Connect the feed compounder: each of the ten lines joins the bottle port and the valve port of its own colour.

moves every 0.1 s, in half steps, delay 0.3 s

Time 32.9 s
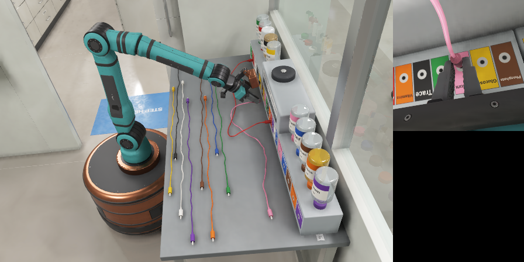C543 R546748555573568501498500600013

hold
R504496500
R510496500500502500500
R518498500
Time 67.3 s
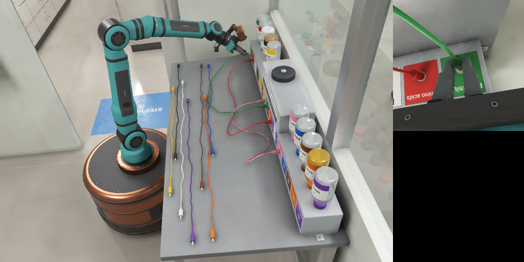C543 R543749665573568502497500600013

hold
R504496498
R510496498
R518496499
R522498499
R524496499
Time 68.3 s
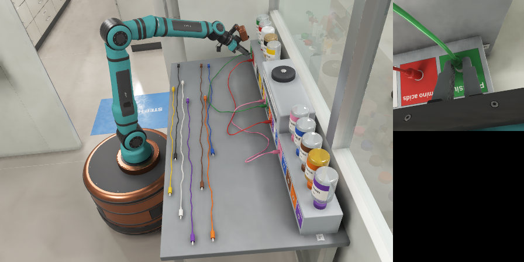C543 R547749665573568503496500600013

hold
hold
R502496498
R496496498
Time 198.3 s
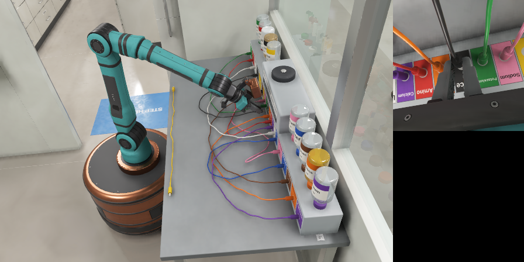C543 R547748536573568502497500600013

R504498502
R512498502
R518498503
R522498503
R524498503
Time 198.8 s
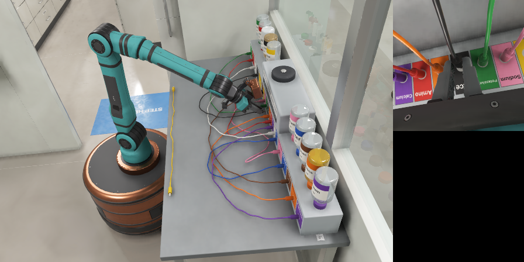C543 R547748536573568502497500600013

R526496501
R524496501500500500500
R522498501
R518498501
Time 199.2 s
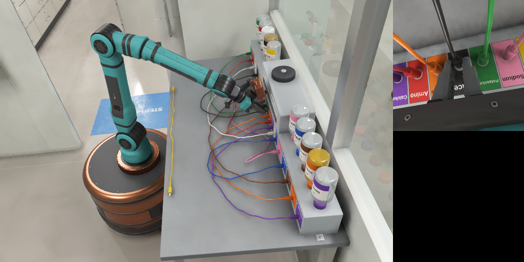C543 R551749537573568502497500600013

hold
hold
R504498500
R498498500
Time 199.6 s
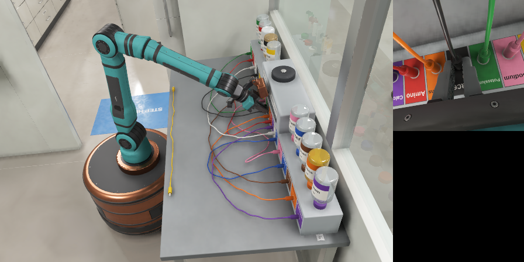C543 R553748537572569503497500600013

R496498500
hold
hold
R498498500500500500510
R498498500500500500509
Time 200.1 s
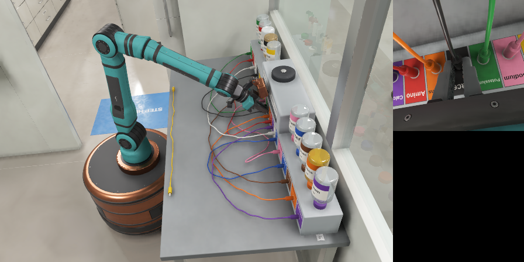C543 R553748537573569503496500600013

hold
hold
R498496502
hold
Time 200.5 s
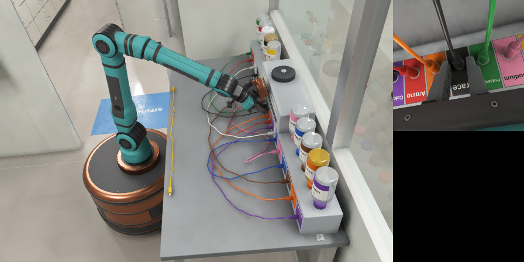C543 R553749537573568503497500600022

R496494502
R488484502
R472470499500496500500
R446452498500492500500
R418436499500486500500
R390422500500480500500
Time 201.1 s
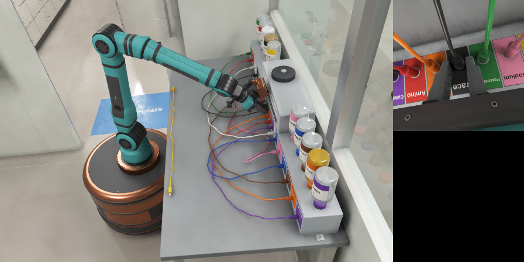C543 R552748537573568503497500600022

R369418505500474500500
R353426520500466500500
R346438538500458500500
R343454561500450500500
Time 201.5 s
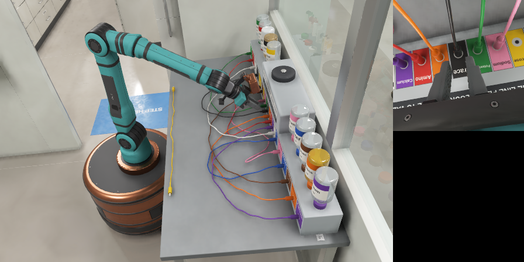C543 R542740536573568507490500600022

R342468577500444500500
R344478592500440500500
R346488600500438500500
R348494608502436501500
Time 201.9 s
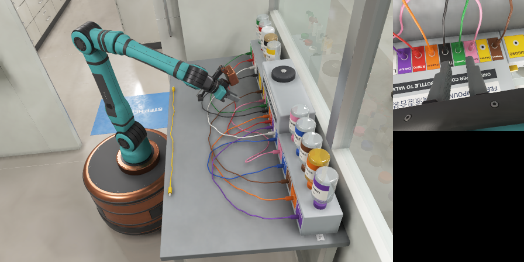C543 R515728542569568524467500594022

R350500613501434503500
R352506615500434503500
R353512616502432501500
R353518616501432501500
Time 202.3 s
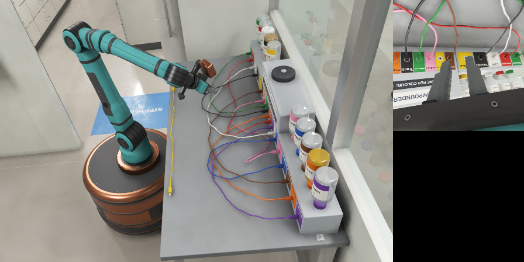C543 R494727556560568543441501581022

R355526616501430502500
R358538615501430502500
R365552613501430502500
R382570601501432502500
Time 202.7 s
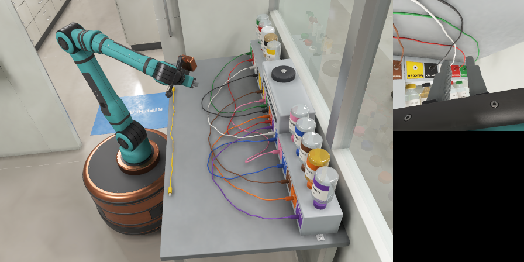C543 R471728574541568561417501555022

R404584587501438502500
R433586561500450502500
R459578542500464502500
R479554521500478502500
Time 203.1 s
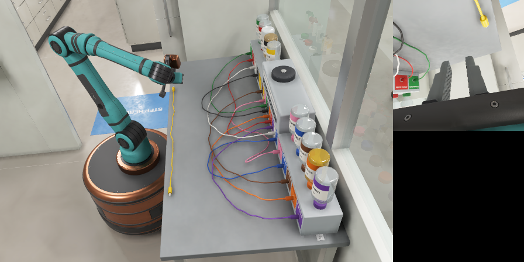C543 R450736592516568571402501521022

hold
hold
hold
hold
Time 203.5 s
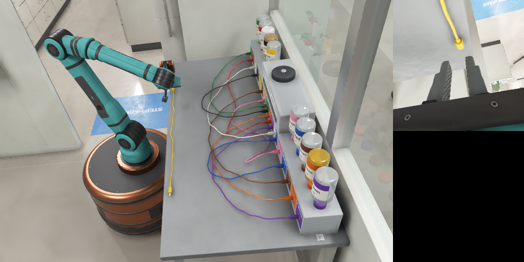C543 R442748600499568573400501498022

hold
R498504508
R497508518
R497518530
R497526540
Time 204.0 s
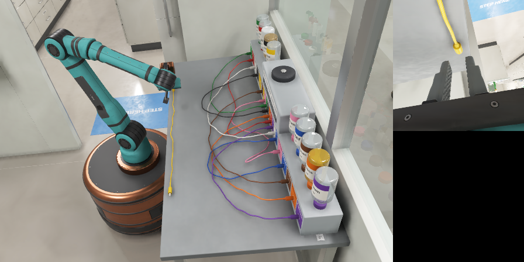C543 R441750600497568573400500496022

R498534544
R496538544
R499536534
R497530524
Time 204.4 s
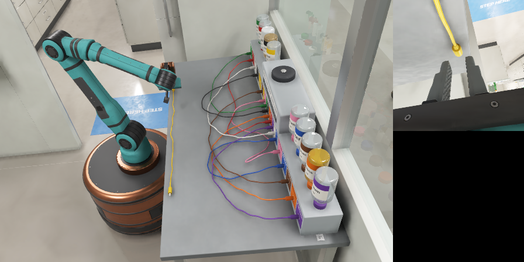C543 R441753605497568573400500496022

R498520512
R500510506
hold
hold
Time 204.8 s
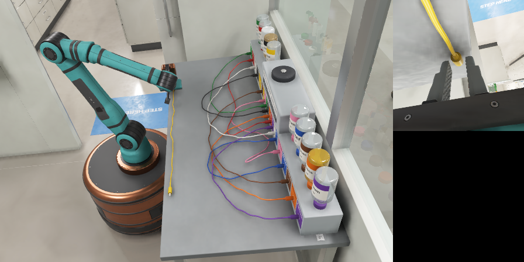C543 R441759610497568573400500496022

hold
R498500500500500500478
hold
hold
hold
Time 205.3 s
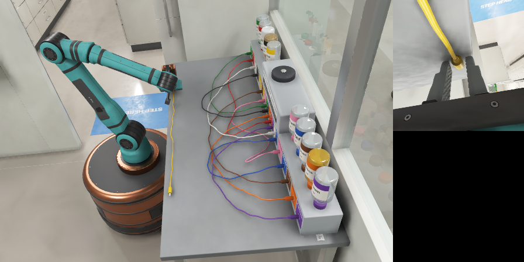C543 R441759611497568573400500496022

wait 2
R502482500
R506464498500504500500
R520434497500512500500
R540412493500524500500
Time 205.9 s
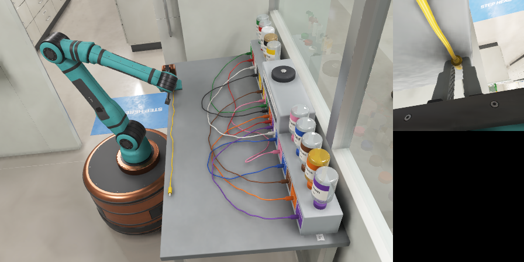C543 R441759611497568573400500496013

R572406489500540500500
R602414484500554498500
R625436479502562498500
R640456476502568498500
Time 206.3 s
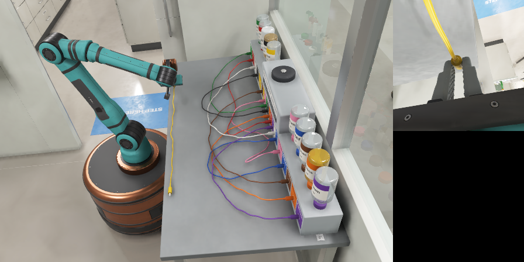C543 R445750610503569573400500504013

R648474474501570498500
R653486472499570498500
R657490470499570498500
R661494467499570498500
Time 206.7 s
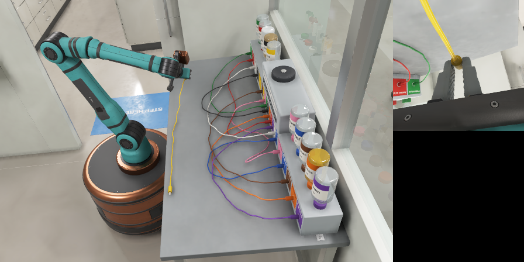C543 R467739607529569567409499540013

R665496464501570497500
R668496461500570497500
R669496459500568497500
R670498456500568497500
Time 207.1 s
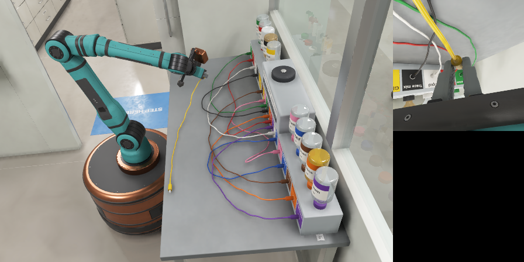C543 R489738603549569554427499568013

R670502458499568497500
R665510460499566497500
R645528471499562497500
R619544482499554496500
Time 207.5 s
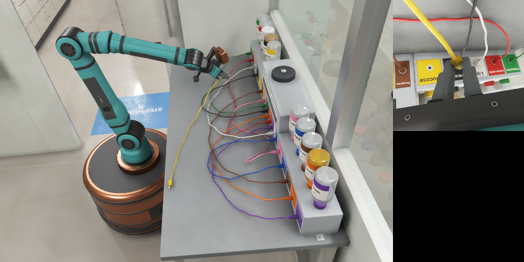C543 R516738596565569532456499590013

R588552492499542496500
R561548497499526496500
R536536499498514498500
hold
